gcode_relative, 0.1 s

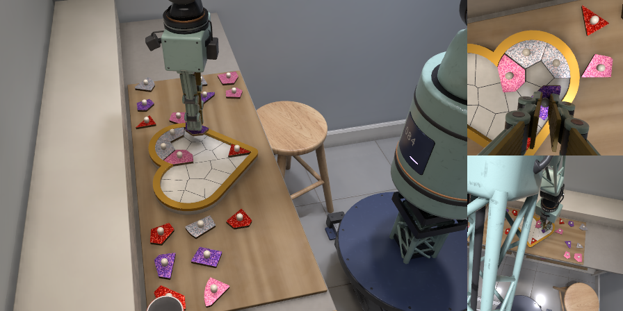R 683 -88 91, 0 3 -100, -32 -95 -3, 11. Base. Camera 771 752 783, -15 -70 -70, -98 22 -1

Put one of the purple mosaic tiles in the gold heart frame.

G91 G1 X0.4 Y-3.5 Z-1.8 A0.0 B-0.1 C0.3 S0.0
